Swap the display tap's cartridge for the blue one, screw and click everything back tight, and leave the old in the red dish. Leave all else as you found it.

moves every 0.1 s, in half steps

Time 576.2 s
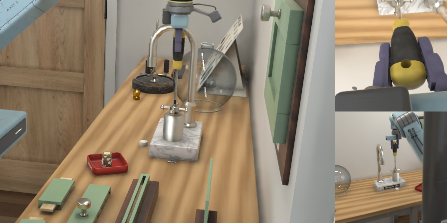C519 R512574591502600501496499600031e433531615

R501504502
R501492502
R506488502500474500500
R510490501501432498500
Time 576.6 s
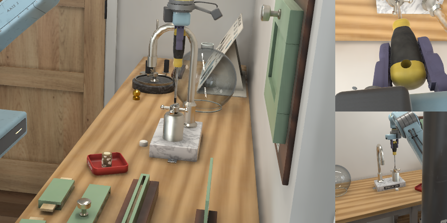C519 R512572591502600501481499598031e434531614

R515496500500408500500
R515498505500400500500
R514500508500396500500
R512500510500398500500
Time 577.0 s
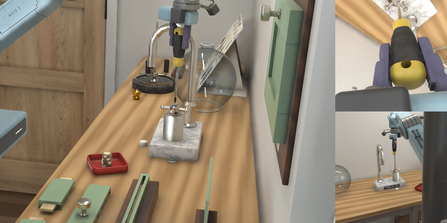C519 R515572592500600502418499557031e436534609

R511500512500400500500
R507500512502398499500
R504500514501398498500
R502500515500398500500
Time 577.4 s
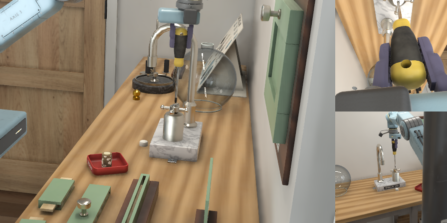C519 R517572595499600502401500484031e438536606

R499500518500394500500
R495500515500390500500
R492500514500388500500
R490500514500388500500
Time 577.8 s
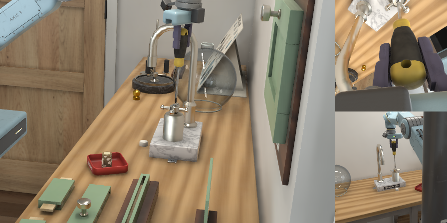C519 R516572599498600500446499416031e437535606

R486500511501388498500
R483498507501388498500
R484498504500388500500
R483500501500388500500
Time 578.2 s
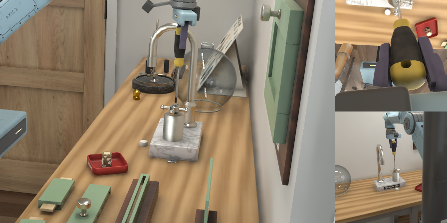C519 R513572600498600499528499404031e433530604

R482500497500388500500
R483498493501388498500
R486500490501390498500
R487502488500394500500
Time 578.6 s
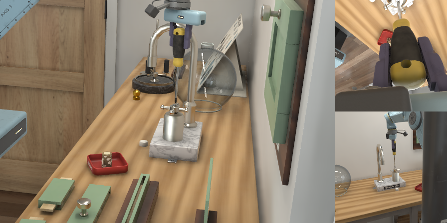C519 R509572598500600498585499447031e428526600

R491500487500396500500
R495506488500418500500
R498516493500458500500
R501518502500508500500
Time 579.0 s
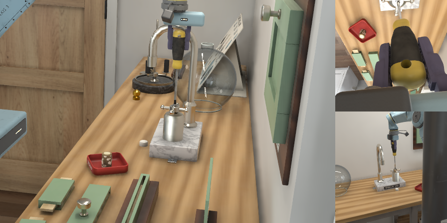C519 R508574596501600498600499503031e426525596

R503512509500560500500
R509512513500594500500
R513512512502606501500
R516512511502608501500
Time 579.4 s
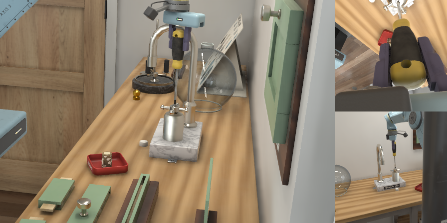C519 R509574599500600498579499439031e428526600

R518512510500612500500
R520512508500616500500
R522512503500614500500
R521512498500614500500
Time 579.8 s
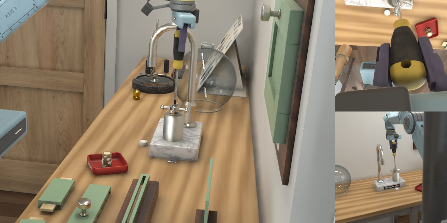C519 R513574600498600499506499400031e432530604

R521512494500616500500
R519512491500616500500
R516512488500616500500
R512512487500616500500
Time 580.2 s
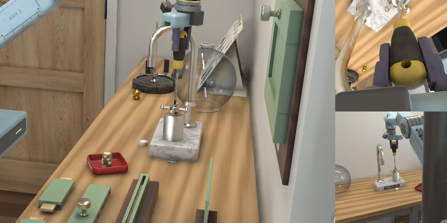C519 R516574598498600501428499430031e436534606

R509510484500612500500
R507510483500612500500
R503510484499610502500
R500510485499608502500
